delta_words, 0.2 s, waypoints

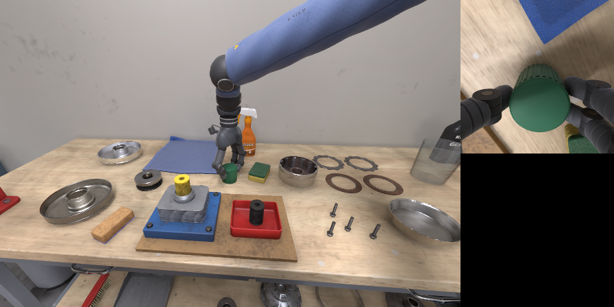R -5 386 591, 0 100 0, 61 0 79, 48, tips 0 -35 176, 15 36 178, -15 36 178. Camera 432, 0 47 88, 100 0 0

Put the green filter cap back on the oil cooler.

R right 0 tipaway 0 close 16t500533488i500472492m500473492
